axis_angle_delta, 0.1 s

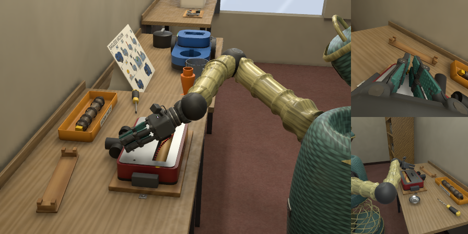R 695 -89 79, 84 34 -42, 38 -93 0, 9. Camera 432 1051 744, 9 -89 -44, -99 -11 2

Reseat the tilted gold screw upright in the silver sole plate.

position: 0.0 0.1 -0.2; rotation: -0.49 0.80 0.34 0.2; gripper: 0.0
